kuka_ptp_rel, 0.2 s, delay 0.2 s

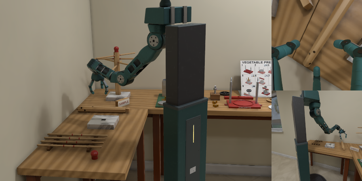R joints -15 40 70 -47 -82 -122, 648 33 165, 16 -19 -97, -64 73 -24, 87, tips 0 -52 153, 45 26 152, -45 26 152. Torso joints 722. Base. Camera -1249 1250 778, 75 -61 -27, -64 -77 -3

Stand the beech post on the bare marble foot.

PTP_REL {A1 0.01, A2 -0.03, A3 -0.06, A4 0.00, A5 0.07, A6 0.06}
GRIP(87.6)
SET_torso({t1 -18.0})
